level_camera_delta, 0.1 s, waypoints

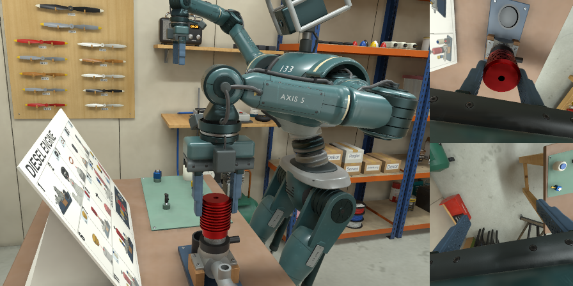R -133 35 1284, 0 100 0, 29 0 -96, 110. L 14 255 532, 1 100 0, 97 -1 25, 52. Base. Camera 403, 1 26 97, 100 -5 0

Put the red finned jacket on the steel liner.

R500500500 L502500500501500502491 B500499500
